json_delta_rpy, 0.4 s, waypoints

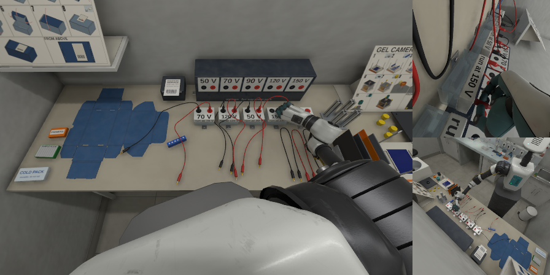R 426 -558 73, 88 -36 -32, 39 92 4, 0, tips 18 36 106, 19 55 108, 7 45 62, -10 44 55, -22 42 51. Base. Head -20 60. Camera 52 -28 714, 47 -17 -87, -34 -94 0

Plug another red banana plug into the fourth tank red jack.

{"arm": {"position": {"x": -0.9, "y": 2.0, "z": -13.5}, "rotation": {"roll": 1.1, "pitch": -0.5, "yaw": -0.2}, "thumb": {"thumb_x": 5.0, "thumb_y": 28.0, "thumb_z": -21.5}, "index": {"index_x": 7.2, "index_y": -27.8, "index_z": -26.1}, "middle": {"middle_x": 0.0, "middle_y": 0.0, "middle_z": -0.4}, "ring": {"ring_x": -0.1, "ring_y": 0.1, "ring_z": -0.3}, "little": {"little_x": 0.5, "little_y": -0.1, "little_z": 0.3}}, "base": {"forward": -0.1, "left": 0.0, "turn_left": 0.0}, "head": {"pan": 0.2, "tilt": -0.2}}
